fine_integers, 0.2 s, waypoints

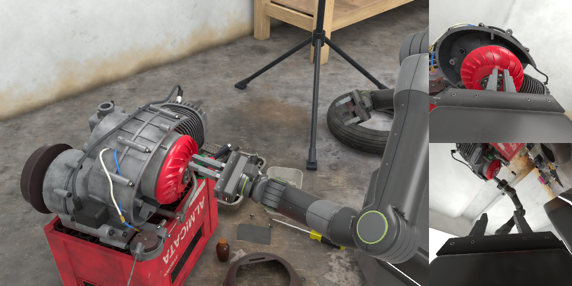R 456 -37 315, -21 95 23, -67 3 -74, 58. L 411 579 444, 85 49 19, 40 -84 37, 12. Camera -332 1044 1117, 67 -47 -58, -60 -80 -4
45635,-3660,31516,-13404,3340,7842,5829,41067,57931,44442,-17326,-8440,-23409,1228

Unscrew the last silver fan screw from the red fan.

45651,-3604,31480,-13325,3318,7843,5829,41255,57585,44409,-17031,-3720,-20171,1931
